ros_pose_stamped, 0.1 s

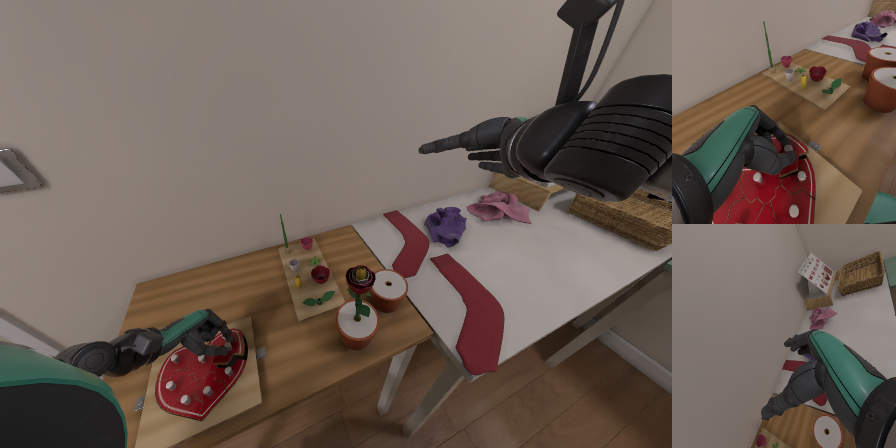R 517 -64 457, 63 67 -39, 71 -70 -6, 96, tips 15 -12 123, 21 106 124, 4 106 125, -13 107 122, -28 104 102. L 273 328 69, 10 -50 -86, -98 -20 0, 3, tips 16 -33 125, 16 -57 126, 6 -44 66, -10 -42 59, -21 -40 54. Camera 113 23 580, 76 21 -61, 26 -97 -2
right_pose: {position: {x: 0.5168, y: -0.0639, z: 0.4567}, orientation: {x: -0.775, y: -0.307, z: -0.499, w: 0.238}}
right_gripper: {position: 0.0960}
right_thumb: {thumb_x: 0.0150, thumb_y: -0.0120, thumb_z: 0.1231}
right_index: {index_x: 0.0211, index_y: 0.1056, index_z: 0.1242}
right_middle: {middle_x: 0.0040, middle_y: 0.1063, middle_z: 0.1253}
right_ring: {ring_x: -0.0125, ring_y: 0.1067, ring_z: 0.1216}
right_little: {little_x: -0.0281, little_y: 0.1044, little_z: 0.1022}
left_pose: {position: {x: 0.2730, y: 0.3282, z: 0.0689}, orientation: {x: 0.747, y: -0.611, z: 0.202, w: 0.166}}
left_gripper: {position: 0.0028}
left_thumb: {thumb_x: 0.0165, thumb_y: -0.0329, thumb_z: 0.1248}
left_index: {index_x: 0.0164, index_y: -0.0573, index_z: 0.1259}
left_middle: {middle_x: 0.0065, middle_y: -0.0441, middle_z: 0.0660}
left_ring: {ring_x: -0.0103, ring_y: -0.0415, ring_z: 0.0589}
left_little: {little_x: -0.0214, little_y: -0.0402, little_z: 0.0537}

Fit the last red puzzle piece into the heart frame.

right_pose: {position: {x: 0.5168, y: -0.0640, z: 0.4565}, orientation: {x: -0.775, y: -0.307, z: -0.499, w: 0.238}}
left_pose: {position: {x: 0.2745, y: 0.3278, z: 0.0605}, orientation: {x: 0.755, y: -0.604, z: 0.202, w: 0.157}}
left_gripper: {position: 0.0000}
left_thumb: {thumb_x: 0.0174, thumb_y: -0.0399, thumb_z: 0.1231}
left_index: {index_x: 0.0173, index_y: -0.0502, index_z: 0.1237}
left_middle: {middle_x: 0.0064, middle_y: -0.0441, middle_z: 0.0658}
left_ring: {ring_x: -0.0105, ring_y: -0.0417, ring_z: 0.0585}
left_little: {little_x: -0.0209, little_y: -0.0401, little_z: 0.0538}
